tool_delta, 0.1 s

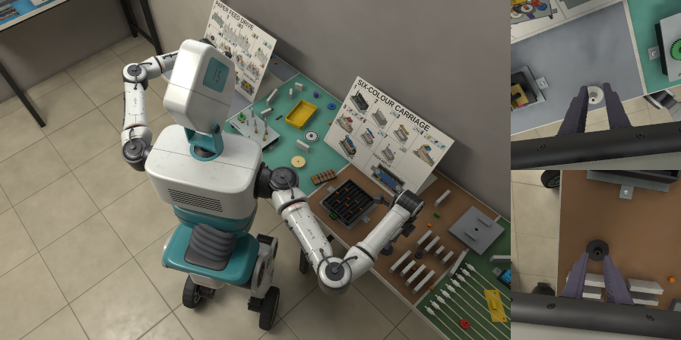R 375 1283 577, 0 100 0, 76 0 64, 27. L -248 1286 1287, 0 100 0, 50 0 -87, 27. Base. Camera 2150, -5 82 57, 100 6 0

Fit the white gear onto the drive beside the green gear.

R500500500 L477492510500500500500 B500500500
